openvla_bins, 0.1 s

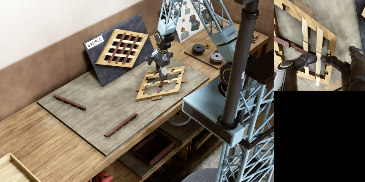R 132 -103 2286, -5 68 74, -28 -72 64, 8, tips 0 -18 158, 30 101 174, 0 13 160, -30 95 176. Camera 1450, 0 -77 -64

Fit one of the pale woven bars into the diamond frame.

127 129 129 128 129 128 0 128 128 128 128 128 128 128 128 128 128 128 128
